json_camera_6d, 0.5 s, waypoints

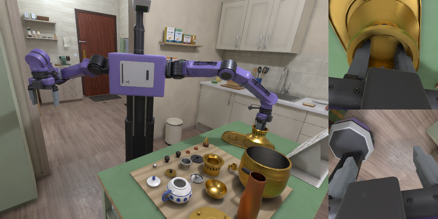R -592 -35 858, -6 94 34, -100 -5 -5, 94. L 613 136 1107, -7 94 34, -81 14 -57, 41. Base. Camera 578, 6 -94 -34
{"right": {"position": [-0.592, -0.035, 0.858], "rotation": [0.030, 0.338, -0.941, -0.998, -0.048, -0.049], "gripper": 0.094}, "left": {"position": [0.613, 0.136, 1.107], "rotation": [0.581, 0.319, -0.749, -0.811, 0.144, -0.567], "gripper": 0.041}, "base": [0.000, 0.000, 0.000]}

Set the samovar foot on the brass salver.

{"right": {"position": [-0.592, -0.035, 0.857], "rotation": [0.030, 0.339, -0.940, -0.998, -0.048, -0.050], "gripper": 0.094}, "left": {"position": [0.622, 0.153, 1.128], "rotation": [0.598, 0.308, -0.740, -0.799, 0.154, -0.581], "gripper": 0.046}, "base": [0.000, 0.000, -0.001]}
